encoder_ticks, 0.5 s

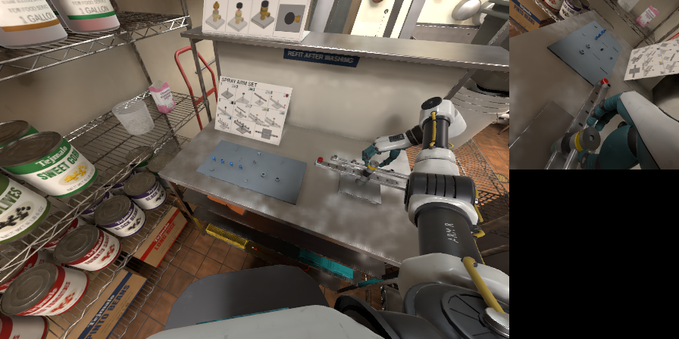R joints 56 47 41 64 -106 -88, 473 -552 1025, 1 0 -100, 45 89 0, 36, tips 15 21 124, 24 72 125, 6 73 125, -10 40 66, -21 39 60. Torso joints 425. Base. Camera 72 -16 1525, 65 -8 -76, -13 -99 0
2681,2578,2516,2771,846,1050,36,15,21,124,24,72,125,6,73,125,-10,40,66,-21,39,60,425,0,0,2048

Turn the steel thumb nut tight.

2686,2576,2507,2763,843,1041,30,15,25,124,24,67,125,6,69,125,-10,40,65,-21,39,60,425,0,0,2048
